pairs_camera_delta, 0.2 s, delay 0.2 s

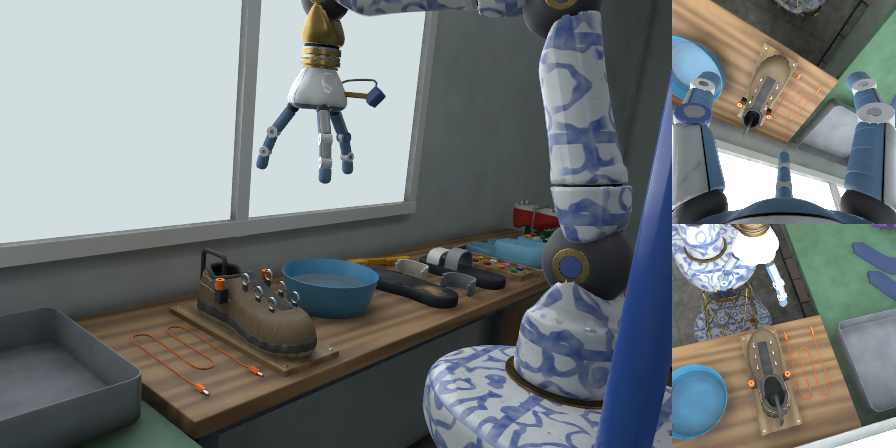R -38 -89 889, -9 97 20, -69 8 -71, 142, tips 0 -82 147, 71 41 147, -71 41 147. Base. Camera 431, 9 -97 -20

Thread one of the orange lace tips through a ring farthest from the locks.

position x=-2 y=+1 z=+2 rotation rx=-0.1 ry=+0.0 rz=-0.1 | base forward=+55 left=+0 turn_left=+0.0
